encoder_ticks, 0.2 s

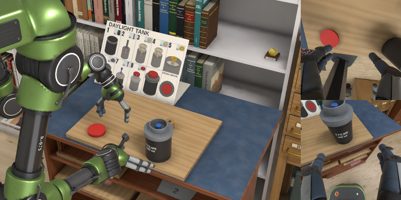R joints -12 -31 108 60 -38 43, 414 -107 126, 79 4 -61, 4 -100 0, 126, tips 0 -75 145, 12 74 146, -12 74 147. L joints -5 1 98 34 -80 119, 498 123 138, -1 1 -100, 41 -91 -1, 90, tips 0 54 146, 12 -53 147, -12 -53 147. Torso joints 825. Camera -373 -1104 1313, 53 61 -59, 75 -66 -1
1908,1695,3280,2735,1620,2534,126,0,-75,145,12,74,146,-12,74,147,1991,2064,3163,2440,1140,3401,90,0,54,146,12,-53,147,-12,-53,147,825

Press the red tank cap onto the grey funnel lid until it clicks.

1907,1695,3280,2734,1621,2535,126,0,-75,145,12,74,147,-12,74,147,2081,2012,3158,2456,1179,3346,90,0,54,145,12,-53,147,-12,-53,147,825
